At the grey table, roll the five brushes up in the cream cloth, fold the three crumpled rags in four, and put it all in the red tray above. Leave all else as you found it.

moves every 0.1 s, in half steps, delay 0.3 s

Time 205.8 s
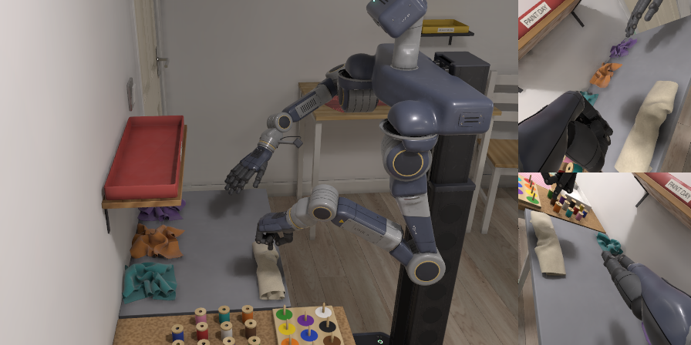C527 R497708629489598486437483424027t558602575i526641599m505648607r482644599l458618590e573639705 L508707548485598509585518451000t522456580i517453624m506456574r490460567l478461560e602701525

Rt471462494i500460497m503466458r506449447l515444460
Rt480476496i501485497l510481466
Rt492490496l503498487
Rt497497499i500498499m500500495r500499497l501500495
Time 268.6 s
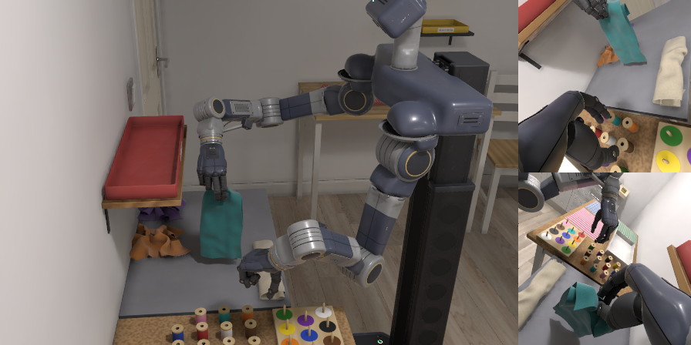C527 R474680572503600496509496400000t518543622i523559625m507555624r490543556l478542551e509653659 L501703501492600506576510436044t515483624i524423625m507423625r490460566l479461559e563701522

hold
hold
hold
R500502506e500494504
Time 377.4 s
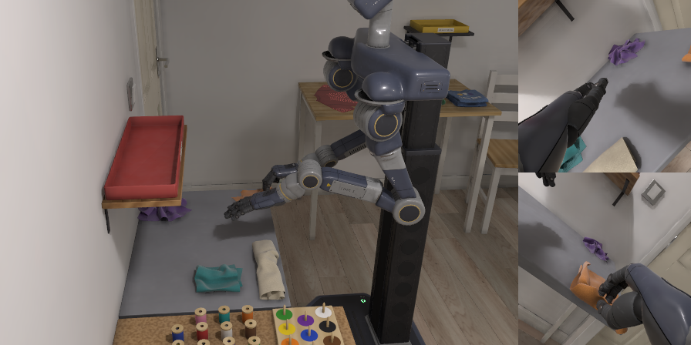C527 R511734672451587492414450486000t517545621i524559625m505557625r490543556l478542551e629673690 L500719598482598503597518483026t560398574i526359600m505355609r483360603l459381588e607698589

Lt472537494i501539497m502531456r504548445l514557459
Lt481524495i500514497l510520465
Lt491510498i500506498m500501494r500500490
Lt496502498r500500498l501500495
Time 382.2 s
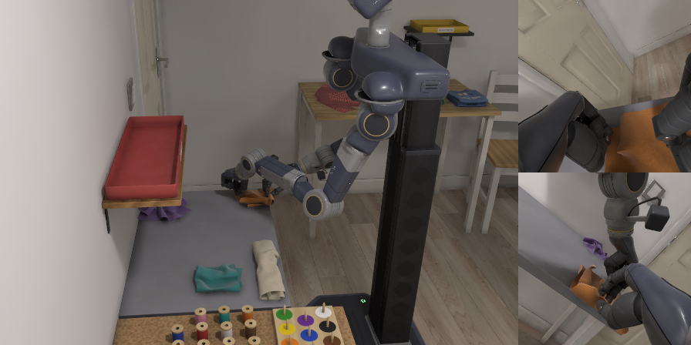C527 R511734672451587492414450486000t517545621i524559625m505557625r490543556l478542551e629673690 L481735676492599512554514417000t522456580i517453624m506457575r490460566l478462560e547697589

L508504510i500501500
L506504510i500502499
L506502510i500503499
L506502506i500503499
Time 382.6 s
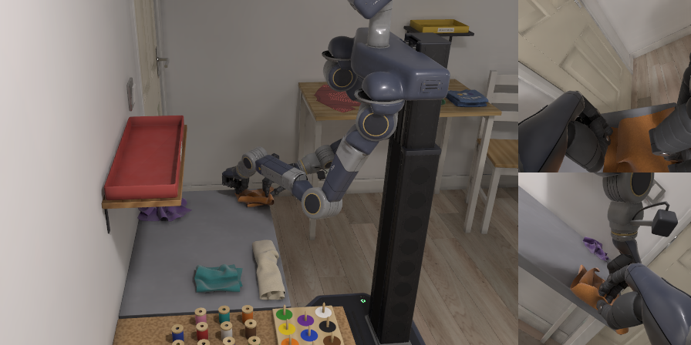C527 R511734672451587492414450486000t517545621i524559625m505557625r490543556l478542551e629673690 L482735678492599512554514417000t522456580i517453624m506457575r490460566l478462560e546696589

L504502502i500503499
Li500503499
hold
Li500502499
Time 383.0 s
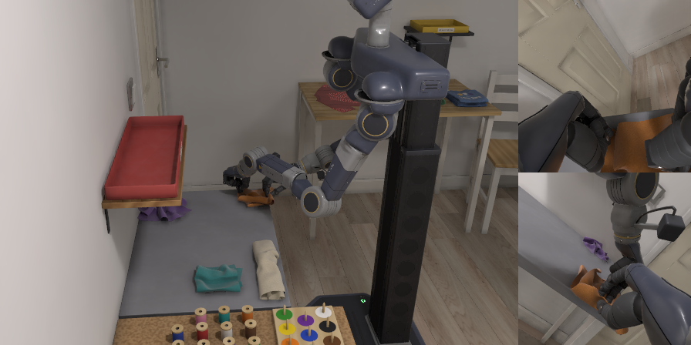C527 R511734672451587492414450486000t517545621i524559625m505557625r490543556l478542551e629673690 L482736681492599512554514417000t522456580i518458622m506457575r490460566l478462560e546696590

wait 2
L492500496
L482500492
L476500490
L476500490i500499501
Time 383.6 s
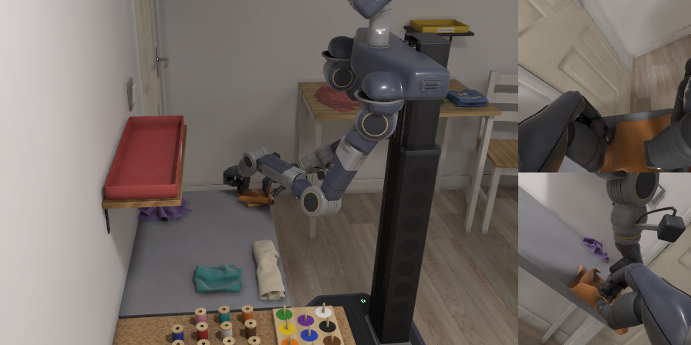C527 R511734672451587492414450486000t517545621i524559625m505557625r490543556l478542551e629673690 L482736680492599512554514417000t522456580i519460621m506457575r490460566l478462560e546696590

L476500490i500498501
L476500490
L476500490
Rm500490495 L476500490i499497502
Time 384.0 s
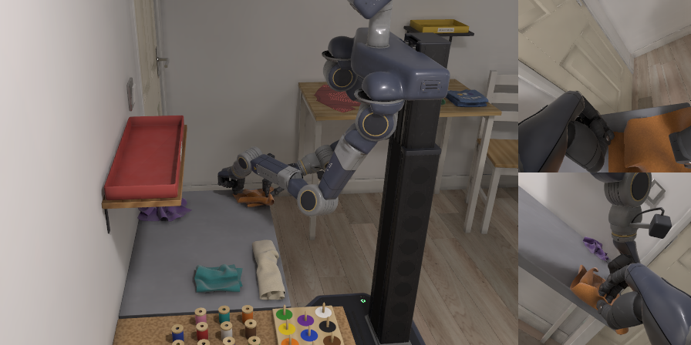C527 R511734672451587492414450486000t517545621i524559625m505557625r490543556l478542551e629673690 L477736678493599512554514417000t522456580i519461621m506457575r490460566l478462560e543695591

L478500488i499496502
R502498500 L480500486
R502496500 L482500482i499497501
R500494502500500498500 L486500480i499497501
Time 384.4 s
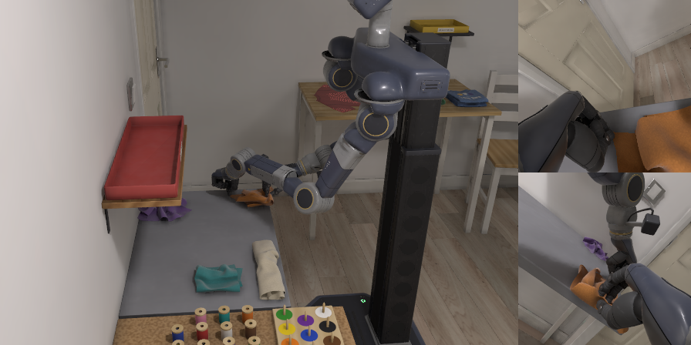C527 R511734672451587492414450486000t517545621i524559625m506557625r490543556l478542551e629673690 L471736676493599512554514417000t521457580i518459622m506457575r490460566l478462560e540693591

R500494502500500496500 L490500476i499497501
R500492502 L490500474
R500492502502500498500 L492500474i499500500
R500492502502500496500 L492500472i500499500
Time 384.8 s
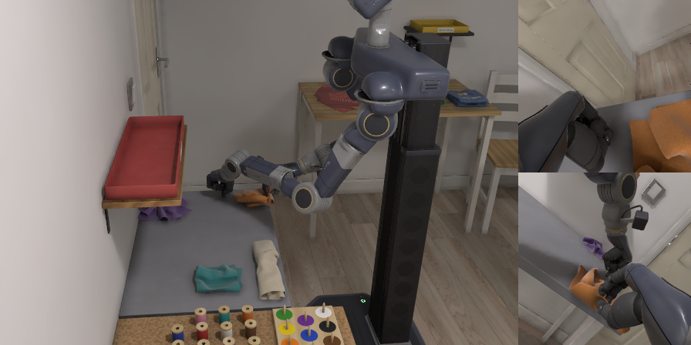C527 R511733673452588492414452486000t517545621i524559625m506557625r490543556l478542551e629673693 L468736672492599512554514417000t521457580i518455623m506457575r490460566l478462560e539693589

R498492502500500496500 L492502472
R498492502500500496500 L492502474i499499500
R500490502 L494500474i499496501
R498490502502500496500 L496500472500498500500i499495501
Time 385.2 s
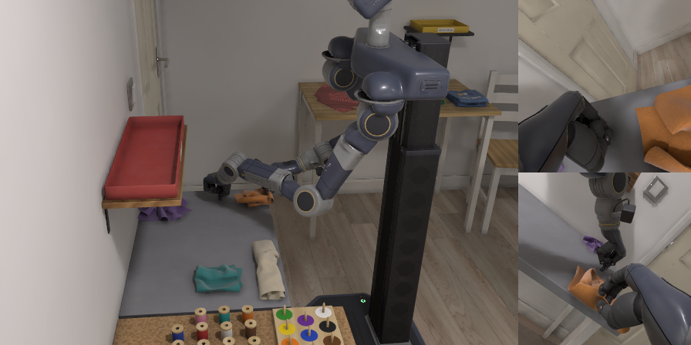C527 R511732673454589493413454486000t517545621i524559625m506557625r490543556l478542551e628673696 L466736667492599512554514417000t521456580i518455623m506457575r490460566l478462560e540693587

R496488502 L498500470500494500500i499497501
R496486502500500498500 L502500472500492500500i499497501
R496484502500500496500e488504536 L508500470498490500500i499497501
R494482500502500496500e484506540 L510502470498490500500i499497501
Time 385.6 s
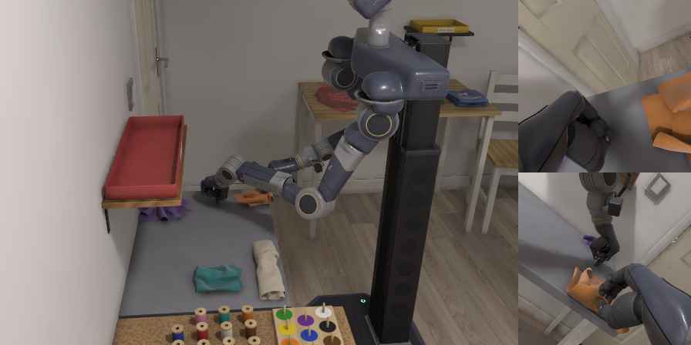C527 R510730674457590493411456485000t517545621i524559625m506557625r490543556l478542551e627674701 L464736661492599512555514418000t521456580i518454624m506457575r490460566l478462560e541694585

R494482502502500496500e484506532 L510502470500490500500
R494482502500500496500e486506526 L510502470500488500500
R494484500e484506526 L510502470500488500500
R494484500502500496500e484506524 L510502470500488500500i500502499
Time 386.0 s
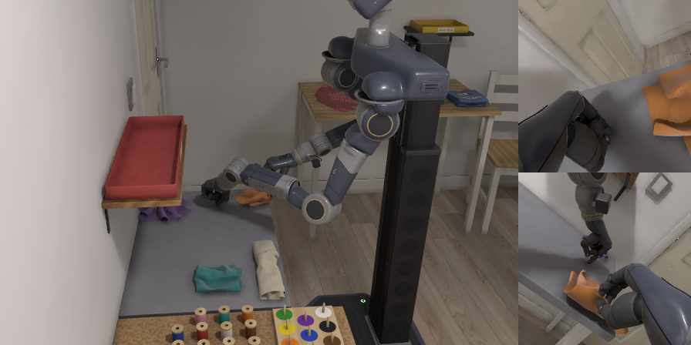C527 R509727674459591494410459485000t517545621i524559625m506557625r490543556l478542551e624674708 L465735655491599511561514422000t522456580i517450625m506457575r490460566l478462560e545696583

R492482502e482506522 L512502470498488500500i500503499
R492482500500500496500 L512502470498490498500i500502499
R494482502500502496500 L510504470500490498500i500505499
R494482502 L510504470500488500500i500502499
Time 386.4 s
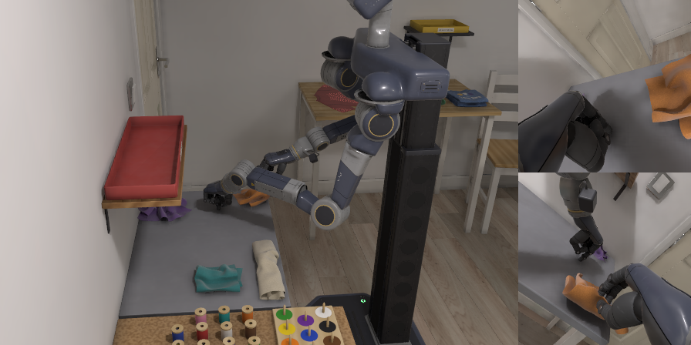C527 R507723675462592494409462485000t517545621i524559625m506557625r490543556l478542551e620676715 L467735648490599510568515428000t522456580i517450625m506457575r490460566l478462560e553700581

R494484502502500496500 L510502468498488500500i500503499
R494484500 L510502472498490500500i499500500
R498488500500500498500 L506502482500492500500i499499500
L504502492
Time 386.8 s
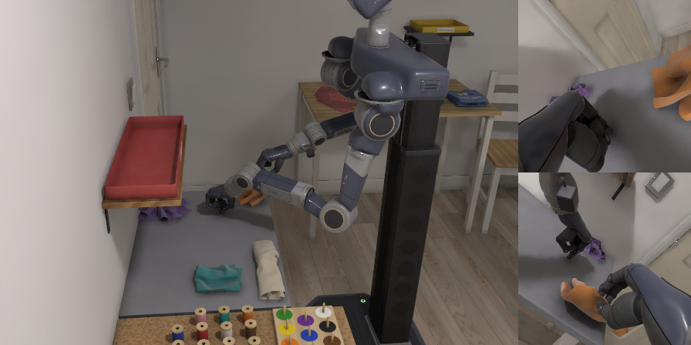C527 R505720675464593494408464486000t517545621i524559625m506557625r490543556l478542551e617677718 L469736642489599510573514434000t522456580i517453624m506457575r490460566l478462560e557701580

R502498498
Li500502500
Li500501500
R494490500498498498500 L502496496502500498500i500502499
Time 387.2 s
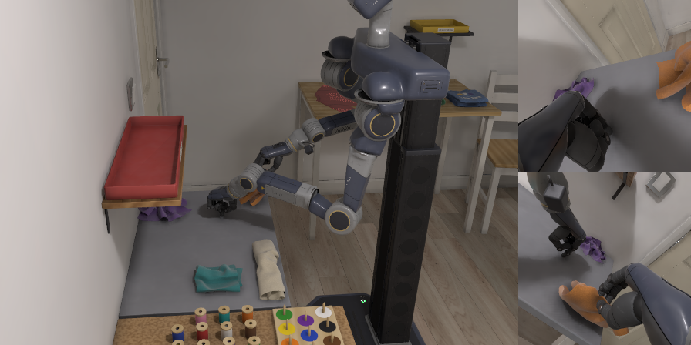C527 R505718675466594494407466485000t517545621i524559625m506557625r490543556l478542551e615678720 L470735639489599509576515437000t522456580i517452624m506457575r490460566l478462560e561702580

R482474498494498496500 L504484492506498494500i499500500
R474464496490498494500 L504476488510494494500i500499500
R474462496490496494500 L504472486512494494500
R474462494490496494500 L506474480516492492500
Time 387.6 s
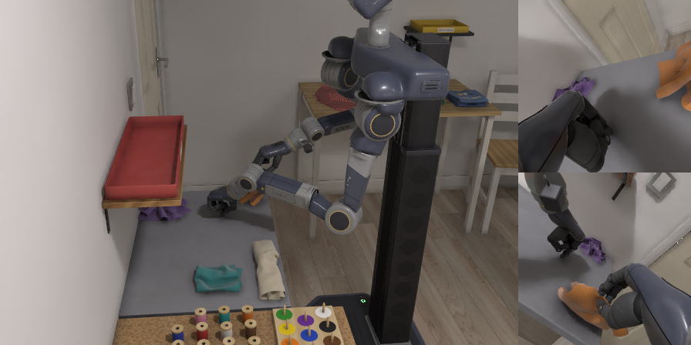C527 R503716675468594492407467485000t517545621i524559625m506557625r490543556l478542551e611680723 L470734638491599511577514438000t522456580i517454624m506457575r490460566l478462560e561702580

R474462494488496494500e450524512 L508474476522490492500
R476462494488496494500 L508478472528488494500
R476462494486496496500 L508478468530488494500
R476462492484496496500 L508478466530488494500
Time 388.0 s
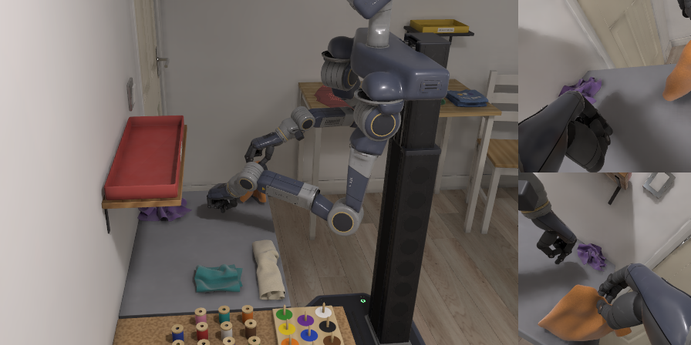C527 R497708674473595483406470485000t517545621i524559625m506557625r490543556l478542551e600685726 L471729635495597523582517445000t522456580i517453624m506457575r490460566l478462560e564702579

R476462490484496496500 L508478466532488494500
R476462490482494496500 L508480468532488492500
R476462490480494496500 L508478468532488492500
R476462488480494498500e450528470 L510478468532488492500
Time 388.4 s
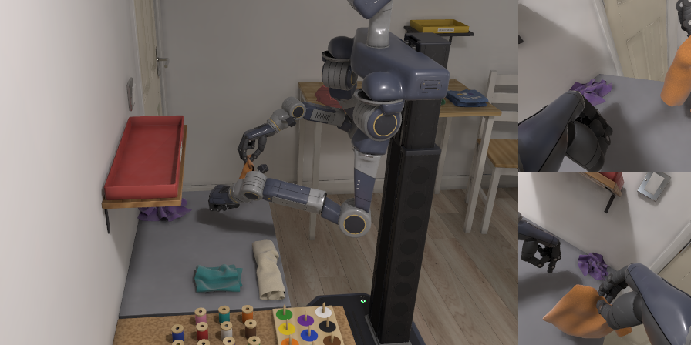C527 R491699672477593471405472485000t517545621i524559625m506557625r490543556l478542551e591691723 L473724628496589545587525458000t522456580i517453624m506457575r490460566l478462560e571703580

R476462488480494498500e448526470 L510480468532488494500
R476462488480494496500e448520474 L510482468532488494500
R478464488478496496500e450510490 L510480468530486492500
R478464490478496496500e454500512 L510482468530486492500
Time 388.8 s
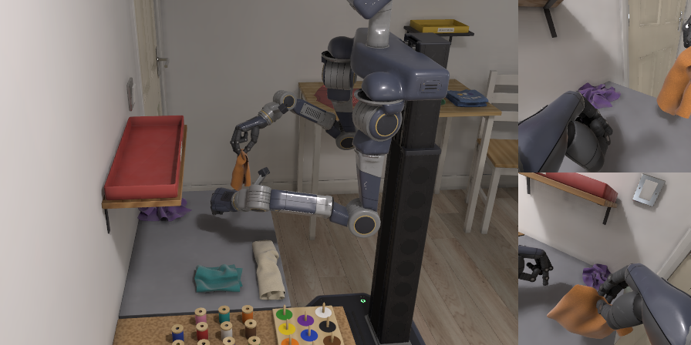C527 R486691668482588457405473484000t517545621i524559625m506557625r490543556l478542551e580698717 L475719622495576565592529473000t522456580i517453624m506457575r490460566l478462560e576704581

R476462490480494498500e456490530 L510482470532488492500
R476462488480494498500 L510480470532488494500
R476464488478496498500 L510482470532488494500
R482472492484498498500e474482534 L508486478524492494500
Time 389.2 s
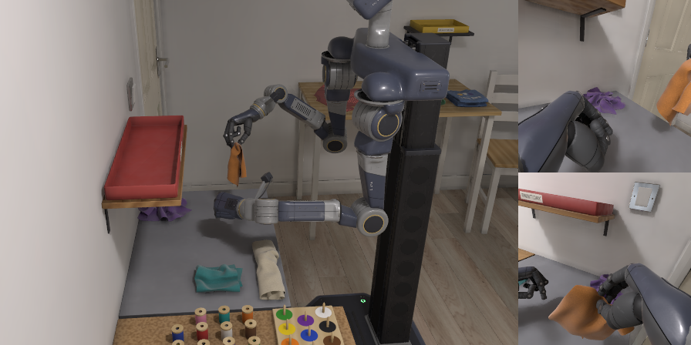C527 R481684666487582444405474485000t517545621i524559625m506557625r490543556l478542551e572699717 L476715617492562578595529488000t522456580i517453624m506457575r490460566l478462560e580704583

R494486496
R500496500498500500500 L502498498
hold
hold
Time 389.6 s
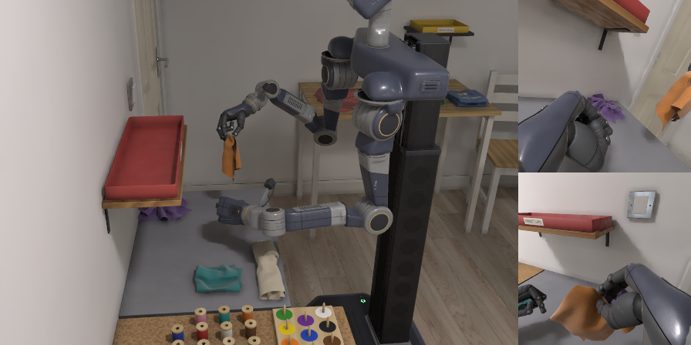C527 R477677663491574434405474485000t517545621i524559625m506557625r490543556l478542551e564694725 L478711612488545588597526500000t522456580i517453624m506457575r490460566l478462560e583704585

Lt499500502i500497501
Lt499501516i499483504m500499511
Lt497518538i500467505m499489532
Lt495546540i502453500m499460546l500499500
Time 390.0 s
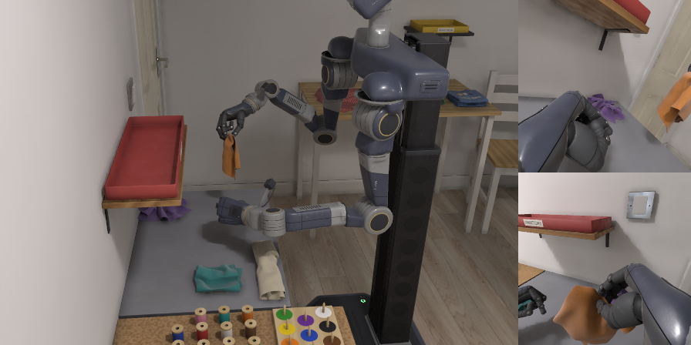C527 R477677663490574433405474485000t517546621i524559625m506557625r490543556l478542551e564694725 L478711612488546588597526500000t522456580i517452624m506457575r490460566l478462560e583704585

Lt495551524i505460496m501441536l501499500
Li506476496m501450516
Lt499517498i505490497m501476502
Lm500491499
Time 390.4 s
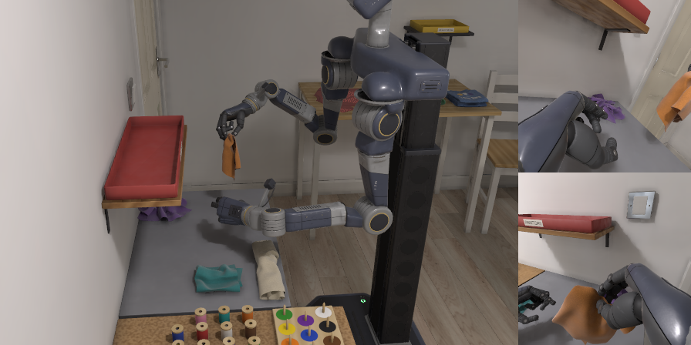C527 R477677663490574433405474485000t517546621i524559625m506557625r490543556l478542551e564694725 L478711612488546588597526500049t517485624i518411628m505433618r490460566l478461560e583704585

hold
Lt500501500
hold
hold
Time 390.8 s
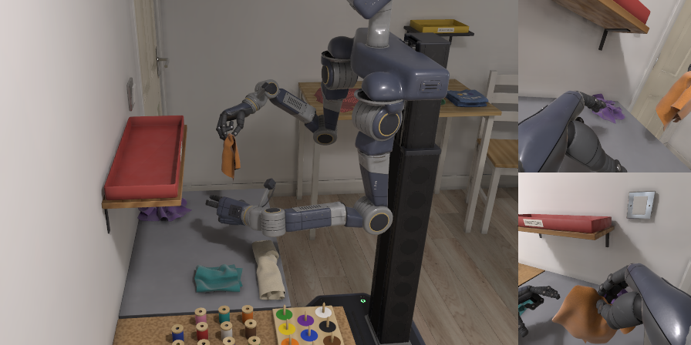C527 R477677663490574433405474485000t517546621i524559625m506557625r490543556l478542551e564694725 L478711612488546588597526500096t515512623i524398625m506395625r490460566l479461560e583704585

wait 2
L502498500502498500500t500499500i500498499m500501500
R502494498 L504494510510500496500t500495501i500502500m500506500
R504488498e492486522 L506488522516502494500t500490501i500506499m500510500
R504484500e492482530 L506486526520502492500t500493501i500505499m500506500
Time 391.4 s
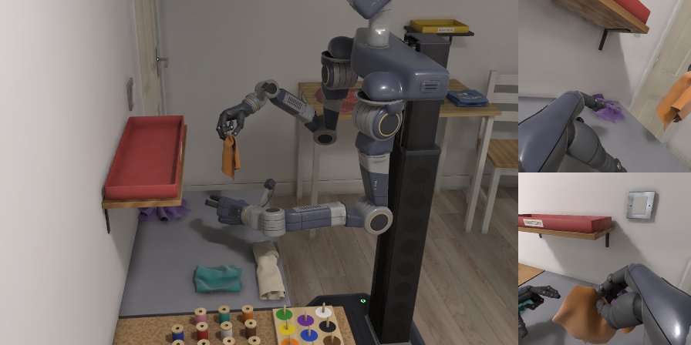C527 R477677663490574433405474485000t517545621i524559625m506557625r490543556l478542551e564694725 L477711612488545588597526500096t515512623i524398626m506393625r490460566l479461560e583704585

R502486500e492482528 L506486526522500490500t500492500i500506498m500508500
R502486498e492482526 L506486526522500492500t500492500i500502499
R502486500e492482524 L506486526520500492500t500494499i500505500m500509500
R502486500e492482524 L506488526520502492500t500494499i500506500m500505500
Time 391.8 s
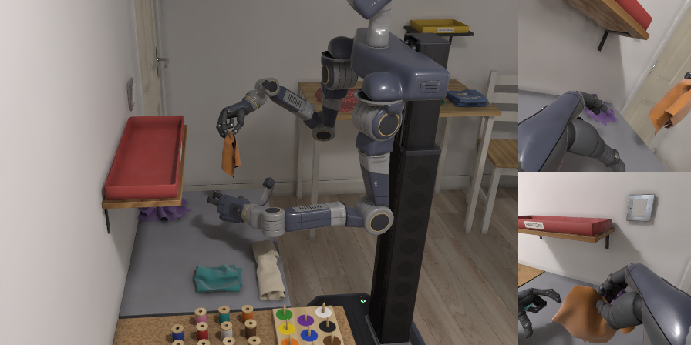C527 R477675663490574434405474485000t517546621i524559625m506557625r490543556l478542551e563692729 L478708617490534593598521502085t515504624i523406626m506402625r490460566l479461560e583704585

R502486498e492482522 L506488526520502492500t500494500i500506500m500505500
R502486498e492486516 L506488526520500492500t500496500i500505500m500505500
R502486500 L506488526520500492500t500496500i500506500m501505500
R502486500e492486514 L506490524518500494500t500496500m501505500
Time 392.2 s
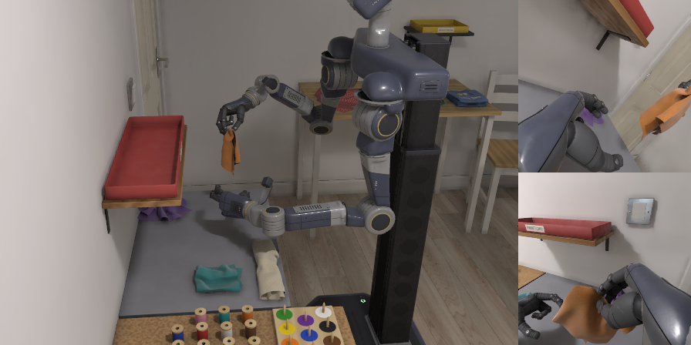C527 R477671663490574434405474485000t517545621i524559625m506557625r490543556l478542551e560687735 L479704623493518598599513505066t515494625i523414625m506411625r490460566l479461560e585704585

R502486498e492482518 L506492524514500496500t500496500i500505500m500505500
R504486498e492486514 L504494526512498496500t500496500m500505500
R504488498 L502496524512498496500t500496500i500504500m500505500
R502492498 L504496524512498496500t500496500
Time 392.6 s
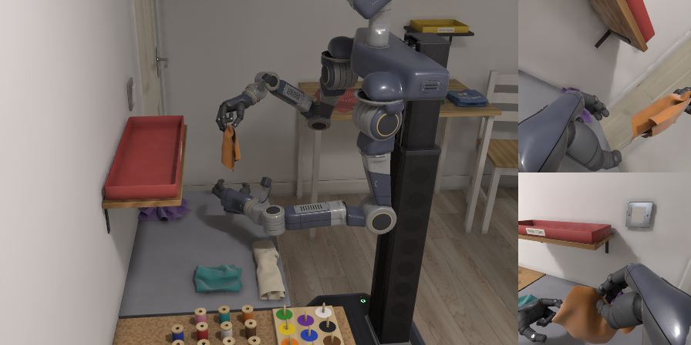C527 R476669663490574434405474485000t517546621i524559625m506557625r490543556l478542551e559685738 L480702629494507600600508506056t515489625i523419625m507417625r490460566l479461560e586704585

L504494524510498496500t500498500i500501500m500501500
R502498500 L504494524510498496500t500490499i500505500m500505499r500500498l500500498
L504496524512500496500t500496500i500503500m500504500r500499500l500500499
R502498500 L504496524512500496500t500499500i500501500m500501500r500500501
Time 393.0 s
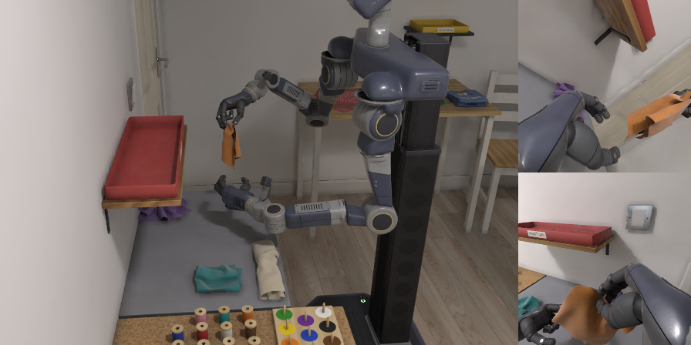C527 R477667663490574433405474485000t517546621i524559625m506557625r490543556l478542551e557683740 L480701634492498600600504508047t515485625i523423625m507422625r490460566l479461560e587703585

L502494522510498498500t500492499i500504500m500504500r500500499l500500499
L502496512506498498500t500497500i500502500m500501500r500501500l500500501
Lt500491498i500505499m500505499r500500498l501500499
L502500500t500504500i500498500m500499500r500500501l501500501
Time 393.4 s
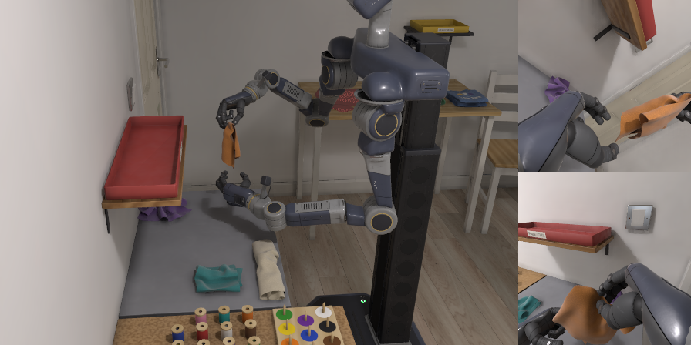C527 R477667663490574433405474485000t517546621i524559625m506557625r490543556l478542551e557682740 L480699641491489599600501509037t515479624i523427625m506426625r490460566l478461559e588703585

Lt500505501m500498501
Ll500500501
L502498498
hold
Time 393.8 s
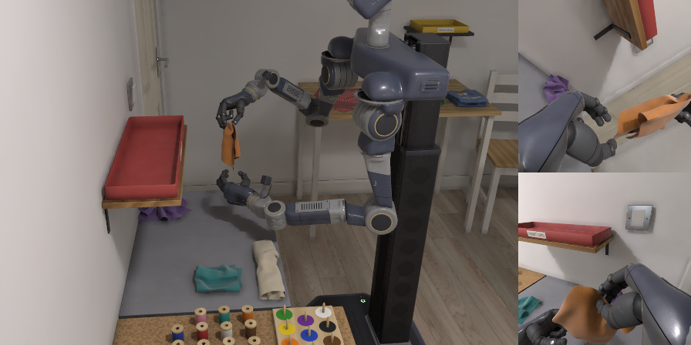C527 R477667663490574433405474485000t517546621i524559625m506557625r490543556l478542551e557682740 L480699641491488599600500509032t515475623i523429625m506428624r490460565l479461559e588703585

R504498498 L504496496
hold
hold
R502498498
hold
